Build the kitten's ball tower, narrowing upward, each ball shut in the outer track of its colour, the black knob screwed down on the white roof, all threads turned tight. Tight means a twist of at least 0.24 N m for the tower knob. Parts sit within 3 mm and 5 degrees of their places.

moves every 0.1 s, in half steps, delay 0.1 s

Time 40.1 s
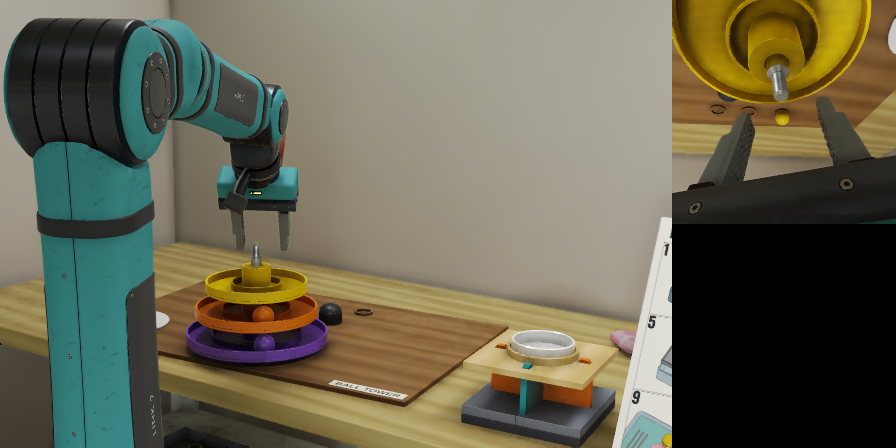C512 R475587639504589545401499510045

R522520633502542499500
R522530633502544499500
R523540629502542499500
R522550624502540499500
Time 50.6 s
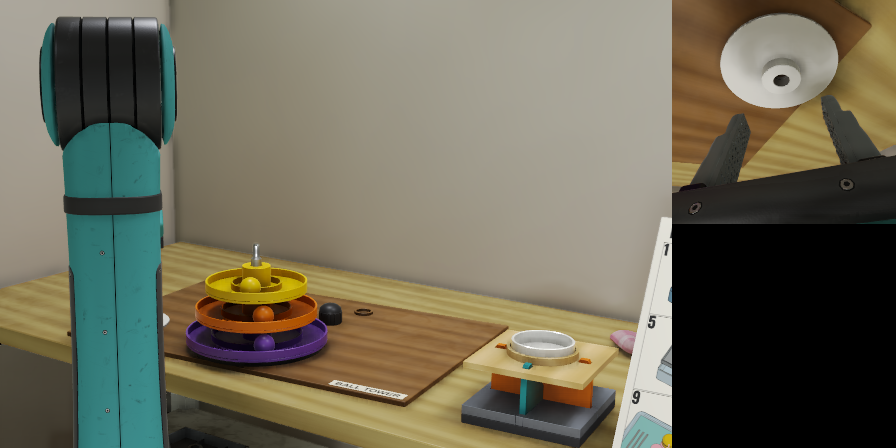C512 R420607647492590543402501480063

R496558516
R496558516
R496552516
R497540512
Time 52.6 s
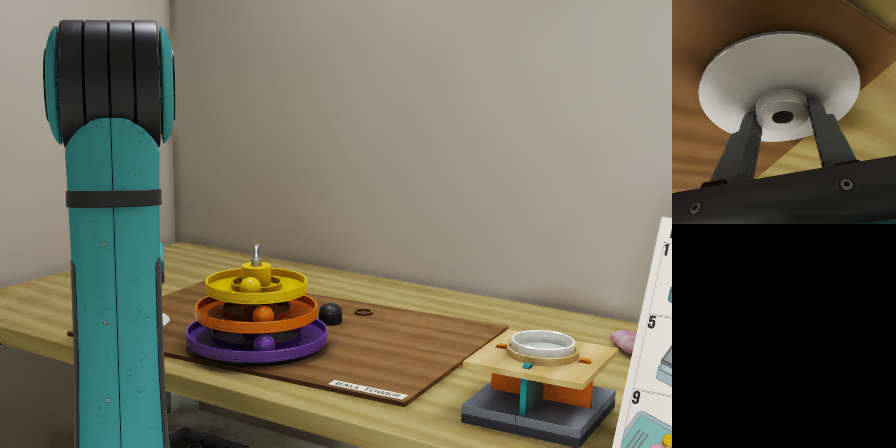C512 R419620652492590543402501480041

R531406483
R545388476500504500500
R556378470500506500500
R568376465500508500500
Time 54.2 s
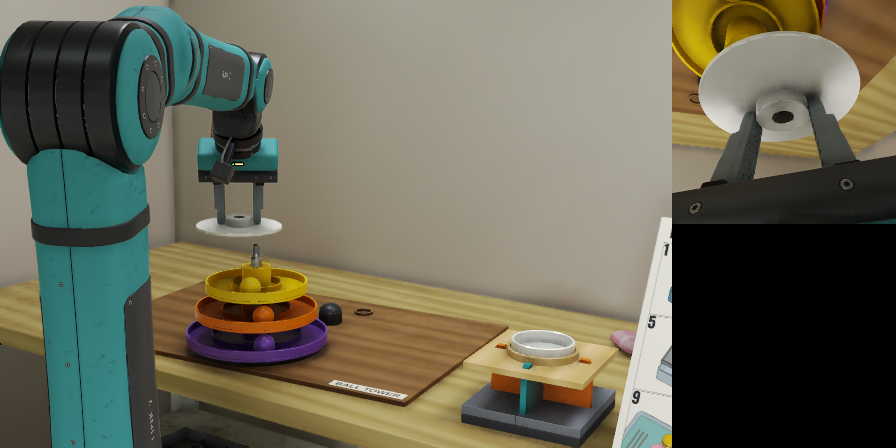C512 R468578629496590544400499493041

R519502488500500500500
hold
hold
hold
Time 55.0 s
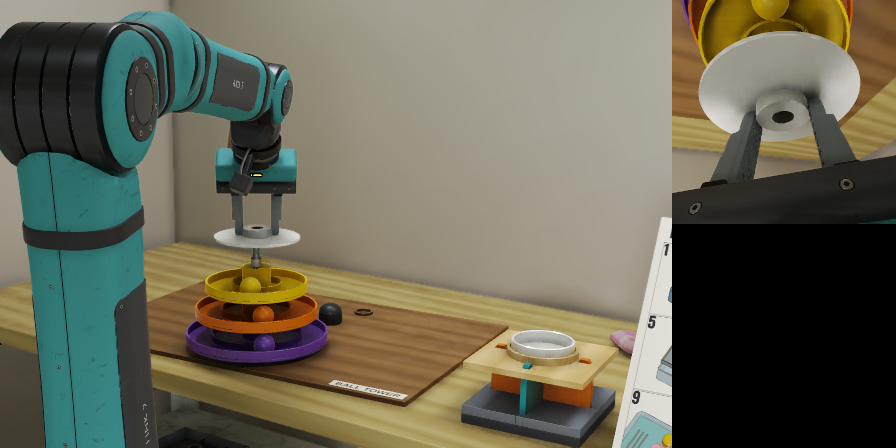C512 R472582627497590544400500493041

R499538498
R499536498
R499534498
R499526498
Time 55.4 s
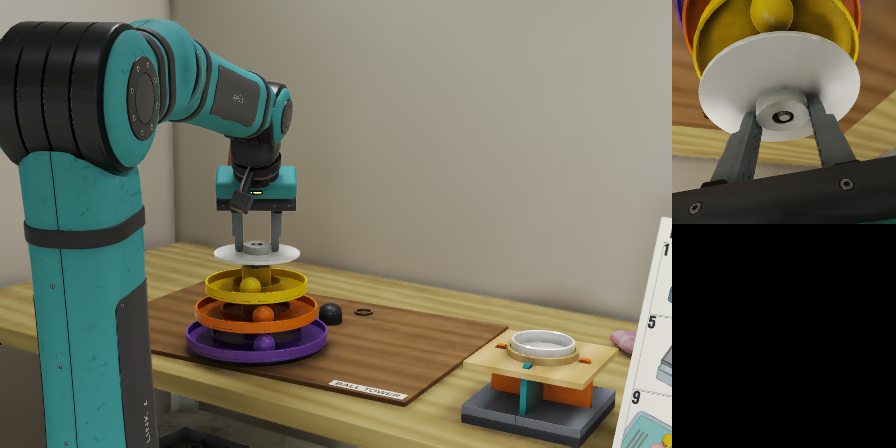C512 R472588627497590544400499493041

R501516496
R501508496
hold
hold
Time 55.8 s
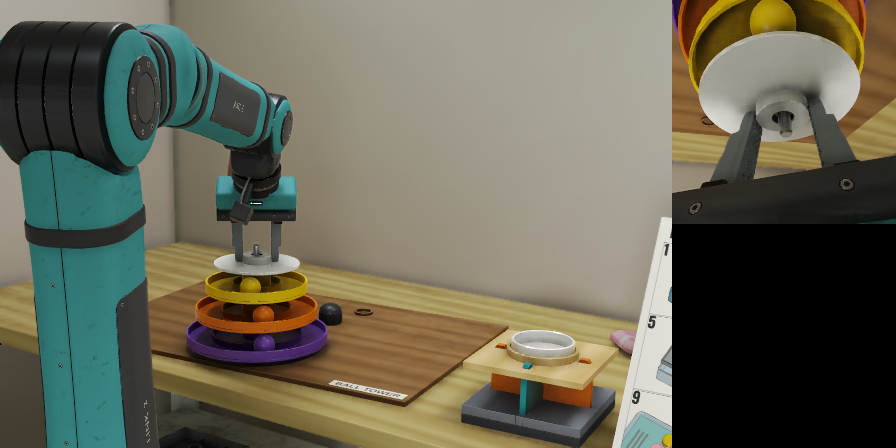C512 R472590627497590544400499493041

hold
R500498498500500500517
hold
R499498498
hold
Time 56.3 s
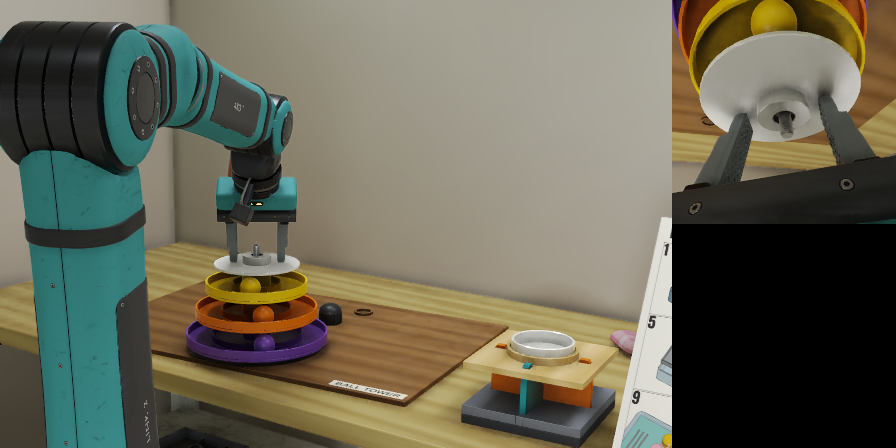C512 R472591627497590544400499493058

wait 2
R501482494500502500500
R506464491498506501500
R515450495495516503500
R526448504493524504500
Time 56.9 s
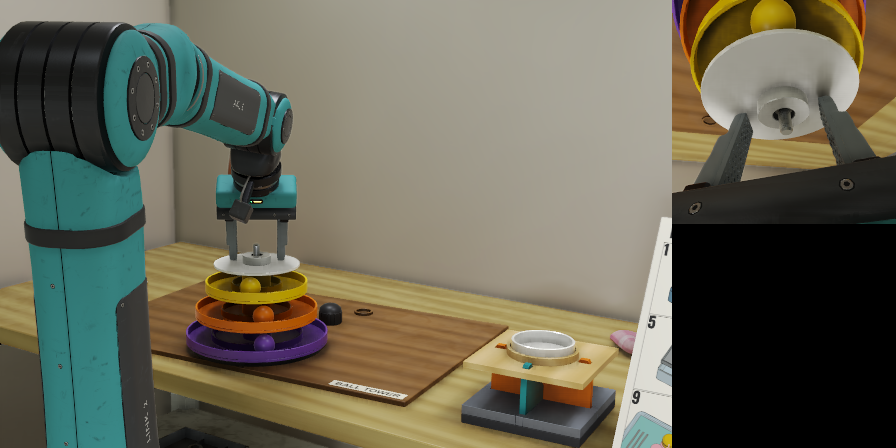C512 R473588626497590543400499495058

R536458521490534506500
R542470533488540507500
R544484539486546509500
R544496541485548511497
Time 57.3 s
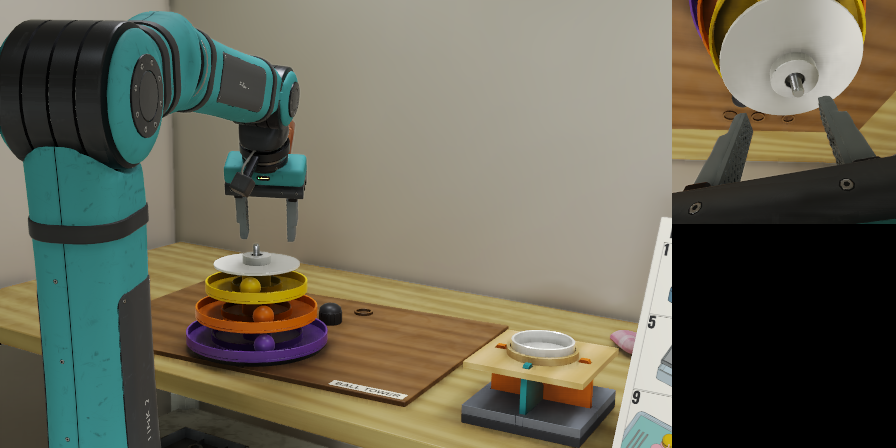C512 R478582629501592539401496513058

R542504541484548508500
R538510538484548508500
R536512537484548508500
R533514535486548509500
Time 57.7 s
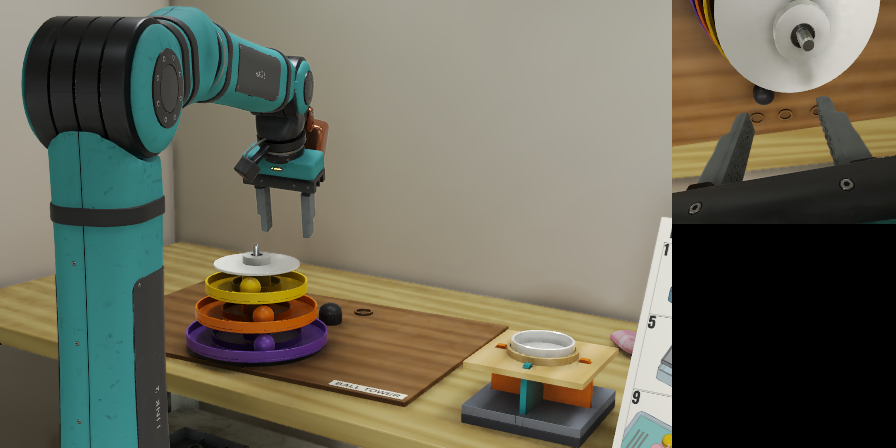C512 R484583636505595529408493538055

R533518535486548509500
R531520534486548509500
R529522534486548509500
R529524534485548511500
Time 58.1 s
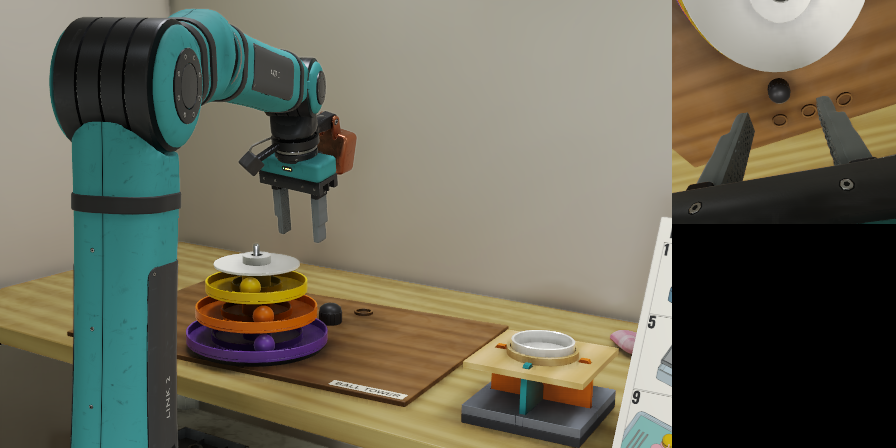C512 R489586642506598520421492561055

R529526532485548511500
R529530532483548510500
R529538532484548508500
R528544531484548508500
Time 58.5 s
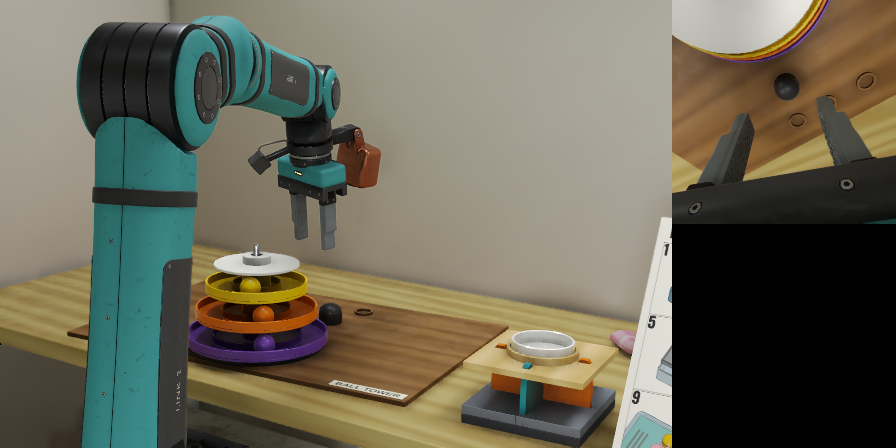C512 R494590647504599511440494580055

R526552531486546509500
R523558526488542507500
R518558521490530506500
R511552513
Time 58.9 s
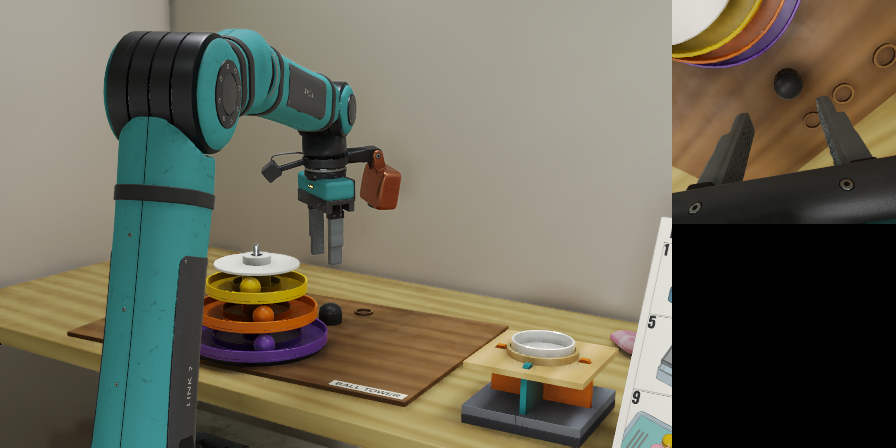C512 R498599652501600502461499592055

R507536506498508501500
hold
R500504498500502500500
hold
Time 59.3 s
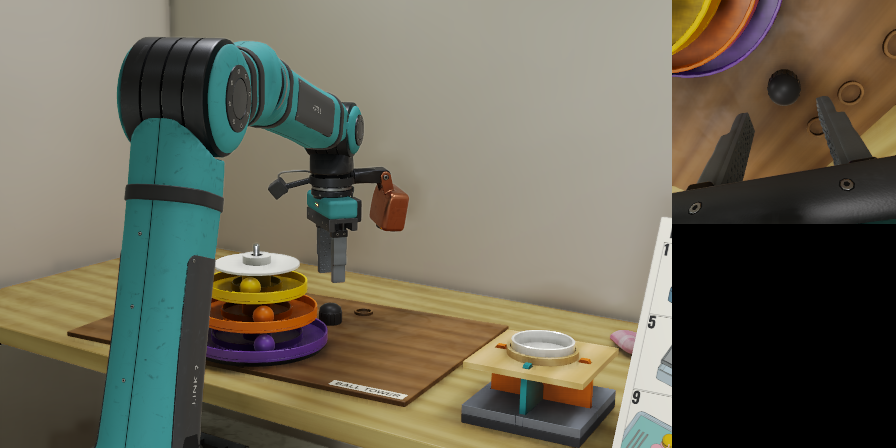C512 R499605653500600500466500594055

hold
hold
R499514498
R499532498
R499554498
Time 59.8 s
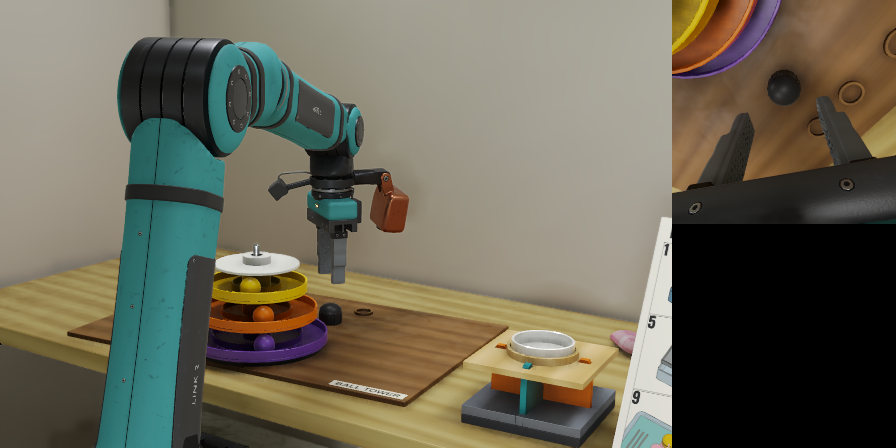C512 R499606653500600500467500594055

R499568498
R499568498
R499560498
R499548498
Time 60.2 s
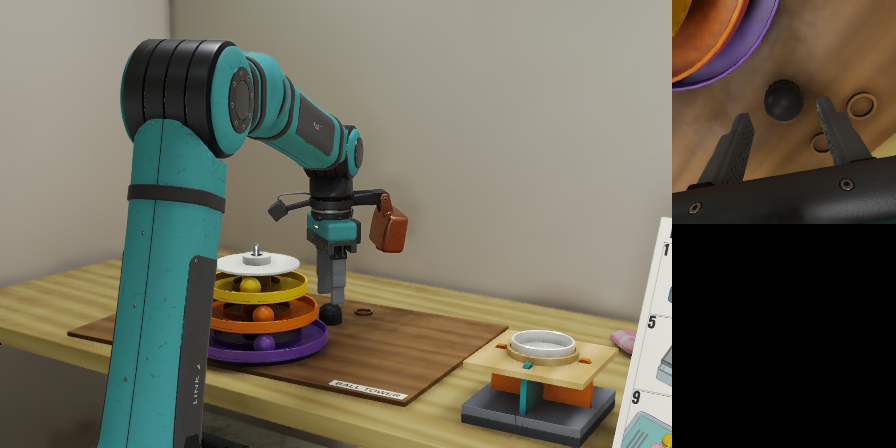C512 R499616654500600500467500594055

R500536498
R501522496
R500510498
hold
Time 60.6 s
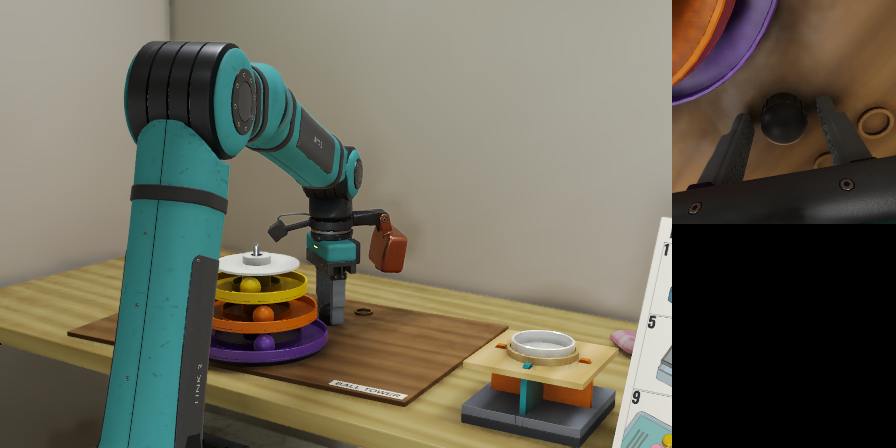C512 R499622654500600500467500594055

hold
hold
R499496498500500500476
hold
